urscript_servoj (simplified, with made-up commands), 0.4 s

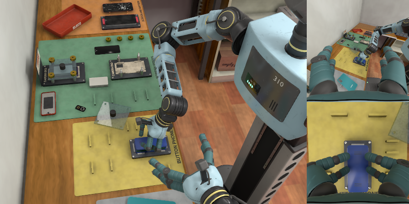R joints 39 50 -75 124 -156 86 0, 411 -180 41, 41 -13 -90, -30 -95 0, 27, tips 19 -22 109, 19 21 108, -19 26 111, -19 -26 111. L joints 44 38 -17 101 -64 83 -128, 468 99 406, -4 -96 -28, -99 1 13, 112, tips 19 66 131, 19 -66 131, -19 -66 131, -19 66 131. Torso joints 785. Base. Camera 745 418 1087, -33 -55 -76, -88 46 5
right: servoj([0.6791, 0.8753, -1.3163, 2.1597, -2.7223, 1.4964, 0.0042])
right: rq_move(194)
right: set_thumb([0.019, -0.022, 0.109])
right: set_index([0.019, 0.021, 0.108])
right: set_middle([-0.019, 0.026, 0.111])
right: set_ring([-0.019, -0.026, 0.111])
left: servoj([0.7639, 0.6597, -0.2921, 1.7606, -1.1158, 1.4509, -2.2324])
left: rq_move(0)
left: set_thumb([0.019, 0.066, 0.131])
left: set_index([0.019, -0.066, 0.131])
left: set_middle([-0.019, -0.066, 0.131])
left: set_ring([-0.019, 0.066, 0.131])
set_torso([0.785])
set_base([0.000, 0.000, 0.0000])

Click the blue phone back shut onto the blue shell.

right: servoj([0.6695, 0.8796, -1.3215, 2.1551, -2.7400, 1.4764, 0.0106])
right: rq_move(192)
right: set_thumb([0.019, -0.023, 0.110])
right: set_index([0.019, 0.022, 0.109])
right: set_middle([-0.019, 0.021, 0.109])
right: set_ring([-0.019, -0.021, 0.109])
set_base([0.000, 0.000, -0.0001])
